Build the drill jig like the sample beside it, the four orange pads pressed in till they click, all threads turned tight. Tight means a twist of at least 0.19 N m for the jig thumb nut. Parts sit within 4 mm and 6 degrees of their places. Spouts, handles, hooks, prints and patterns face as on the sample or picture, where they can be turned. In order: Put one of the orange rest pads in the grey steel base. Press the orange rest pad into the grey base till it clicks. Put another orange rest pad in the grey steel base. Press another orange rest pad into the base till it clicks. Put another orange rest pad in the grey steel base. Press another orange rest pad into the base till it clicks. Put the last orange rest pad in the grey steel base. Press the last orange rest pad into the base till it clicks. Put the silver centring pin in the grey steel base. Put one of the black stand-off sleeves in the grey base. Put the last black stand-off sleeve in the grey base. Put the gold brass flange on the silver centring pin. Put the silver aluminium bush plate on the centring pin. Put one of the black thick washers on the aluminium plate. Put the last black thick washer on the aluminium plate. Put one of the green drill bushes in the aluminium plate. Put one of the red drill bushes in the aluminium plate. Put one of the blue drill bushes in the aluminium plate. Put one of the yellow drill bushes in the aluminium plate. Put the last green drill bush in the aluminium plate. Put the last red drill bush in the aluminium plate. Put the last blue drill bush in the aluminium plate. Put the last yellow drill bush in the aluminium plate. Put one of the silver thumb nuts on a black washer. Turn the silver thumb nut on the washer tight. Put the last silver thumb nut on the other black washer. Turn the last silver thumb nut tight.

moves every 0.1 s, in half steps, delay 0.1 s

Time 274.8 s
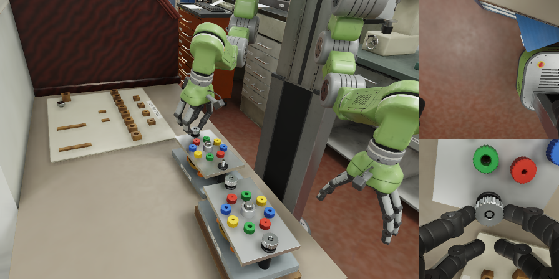C532 R490608440486598513432500427023t518481647i518520646m482512644r482489644e521568502 L584614366500600500436500577126t518574647i518426647m482426647r482574647e592574439

R502500505500520500500t500503499i500495499r500499501
R505500507500558500500t500499500i500499500m500501501
R503498506500540500500t500499500i500501500m500502500r500498500
R496498503500466500500t500498500i500502500m500503500r500497500
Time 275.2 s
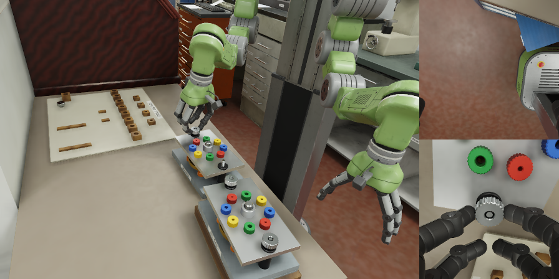C532 R491608440489598515420500440024t518481647i518521646m482511644r482489644e520566502 L584614366500600500436500577126t518574647i518426647m482426647r482574647e592574439

R491500495500402500500t500498500i500503500m500504500r500497500
R492500491499378502500t500497500i500503500m500504500r500496500
R495498488499374502500t500497500i500504500m500504500r500496500
R500498488500376500500i500501500m500507502r500492502
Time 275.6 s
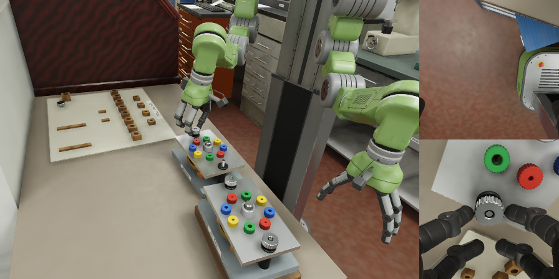C532 R489608439483598508457500410029t518478647i518523647m482514644r482486644e522568504 L584614366500600500436500577126t518574647i518426647m482426647r482574647e592574439

R502498488500376500500m500507502r500492502
R502500488500376500500m500507502r500493502
R506500490500376500500
R509498492500376500500
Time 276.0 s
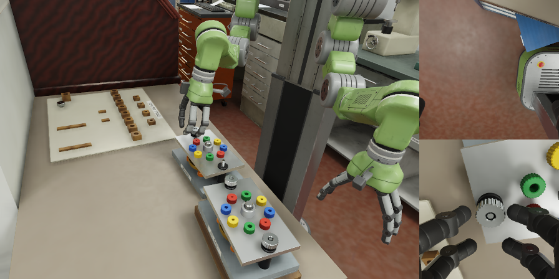C532 R489608435483598492544500410033t518476647i518525647m482521646r482479646e523570510 L584614366500600500436500577126t518574647i518426647m482426647r482574647e592574439

R513498493498376499500
R515498497500376500500r500499500
R516500500500376500500
R514498503500376500500
